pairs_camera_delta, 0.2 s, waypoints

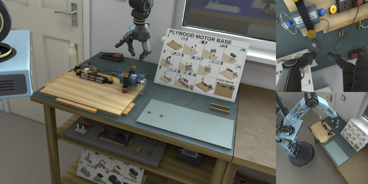R -3 -189 1320, -6 73 68, -72 -50 47, 32, tips 0 -29 176, 30 119 162, 0 26 178, -30 125 157. Base. Camera 615, 8 -87 -48

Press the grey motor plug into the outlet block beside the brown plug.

position x=+21 y=+2 z=+4 rotation rx=+2.0 ry=-12.5 rz=-6.0 grip=+1 thumb thumb_x=+0 thumb_y=+0 thumb_z=+0 index index_x=+0 index_y=+6 index_z=-6 middle middle_x=+0 middle_y=+0 middle_z=+0 ring ring_x=+0 ring_y=+0 ring_z=+0 | base forward=+0 left=+0 turn_left=+0.0
